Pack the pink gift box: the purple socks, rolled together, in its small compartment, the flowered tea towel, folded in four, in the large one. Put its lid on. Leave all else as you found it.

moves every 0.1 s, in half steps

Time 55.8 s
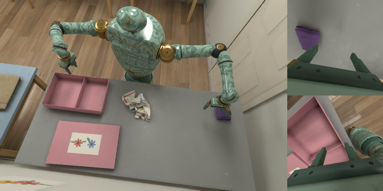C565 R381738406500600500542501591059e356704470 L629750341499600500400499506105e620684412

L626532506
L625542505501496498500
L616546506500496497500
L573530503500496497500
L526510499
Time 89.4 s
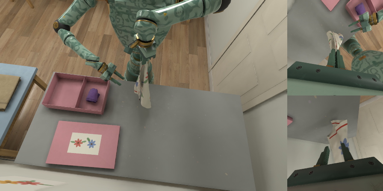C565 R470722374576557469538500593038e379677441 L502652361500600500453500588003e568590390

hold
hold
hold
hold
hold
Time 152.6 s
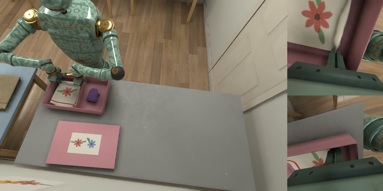C565 R344777403500600500512500599004e274710414 L385776398483598502512500599004e464708382

hold
hold
R500500500 L500500500
R498502499
hold
L500500500
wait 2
R499500502502500501514 L500500500500500500515
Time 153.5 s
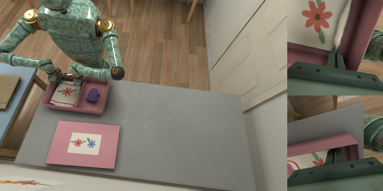C565 R344777403500600500512500599004e274711415 L385776398483598502512500599007e464708382

L499500502
hold
hold
R502498501
L502500501
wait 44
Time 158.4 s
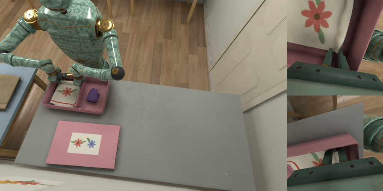C565 R344777403500600500512500599018e274710414 L385776398483598502512500599019e464708382

R500496503500500500509 L499496502500500500509
R501480506 L499480504
R500460507500500500508 L501458508500500500517
R498436506 L504434505
R494420501499500502512 L504418498500500500512
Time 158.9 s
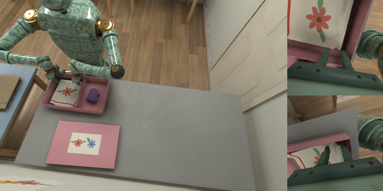C565 R344767404500600500512500599047e273705413 L385766399483598502512500599048e464702381

R485414486 L509412482
R475416471500500500512 L517414465500500500512
R462416451 L526418447
R457422444 L529422436
R472450461 L520450455
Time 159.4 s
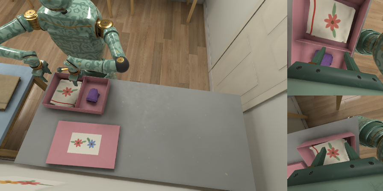C565 R335746393501600500512500599060e268689417 L391745387482598502511500599060e472687383

hold
L501498498
R499500502
hold
B503507500
B507520500
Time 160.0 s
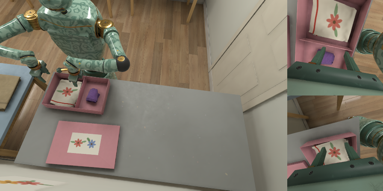C565 R335746392501600500512500599060e268688417 L391744386483599502512500599060e474685383

B512534500
B515546501
B518553501
B519556501
B519555501
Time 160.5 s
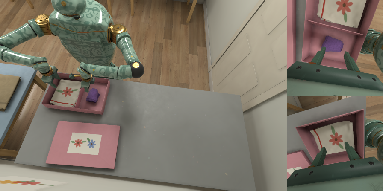C565 R358746381500600500512500599060e290688405 L414744374483598502511500599060e496685372

B517550500
B513540500
B509527500
hold
hold
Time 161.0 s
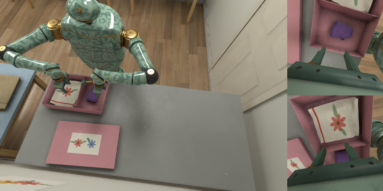C565 R376746373500600500512500599060e307688397 L431744366482598502511500599060e513685364

hold
hold
hold
hold
hold
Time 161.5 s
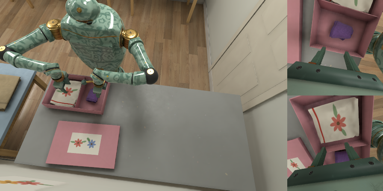C565 R375746373500600500512500599060e307688397 L431744366483598502511500599060e513685364

R486498462 L525500461500500497500
R474498422500498500500 L549500419499498494500
R467500402 L560500398500498493500
R467500402 L559500399500498493500
R466500403499498502500 L560500402498498493500
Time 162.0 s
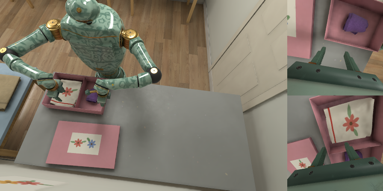C565 R369746355501600500511499599060e309690395 L441745348487599502510499599060e518687367

R467500405 L560502402498498493500
R467502405 L560502402498498493500
R467502405498498499500 L558502401498498493500
R466502406 L557502402496498492500
R467504405497498500506 L558504404496498492506
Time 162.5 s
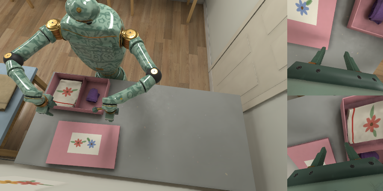C565 R360747330501600501509499600060e317692388 L457746322493600501509499600060e518688366

R467510405 L557512405498498493500
R469518409499498502504 L556522407498498493504
R473522419 L548526418498498493500
R478522433 L541524430498498493500
R481520443 L535522441
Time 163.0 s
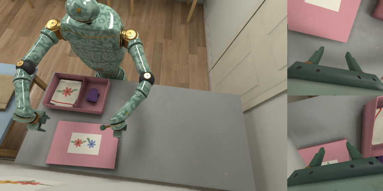C565 R352752308500600502508498600070e336696378 L470751300498600501507499600070e507693362

R488514463 L521514463498500496500
L508506486497500498500
hold
L499498502
hold
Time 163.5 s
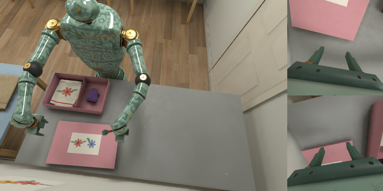C565 R350753304500600500508500600070e345696376 L473753295500600500507500600070e503694361

hold
R500498500 L500498500
R500498500
R503498500
hold
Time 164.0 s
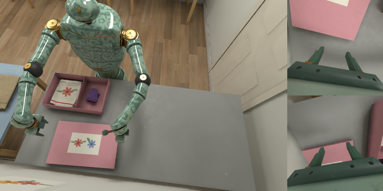C565 R351754304500600500508500600070e346696376 L473753295500600500507500600070e503694361

hold
hold
R499502502 L500504500
R500518500e492534497 L500518500e501536496
R500538500e484566495 L500538500501500498500e508566493
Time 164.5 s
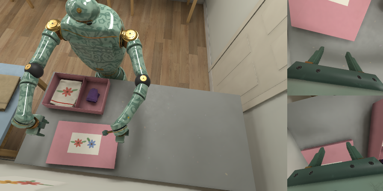C565 R351756304500600500508500600070e346698376 L473755295500600500507500600070e503696361

R500554497501500498500e479584494 L502556501503500500500e512582491
R498554496e479584494 L501556498e512580491
R499548502e478582496 L502548501e514574491
R499538504499500502500e476576495 L500538503e516564492
R499524502e476566495 L500524503e519552492
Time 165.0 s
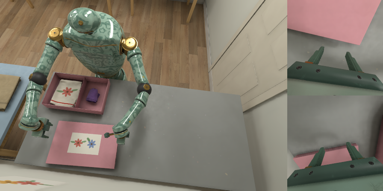C565 R351769303500600500508500600070e340719374 L473768294500600501507499600070e506716358

R499508502e485540496 L500508503498500499500e512532494
Re497512500
hold
R502500504500500500500
hold
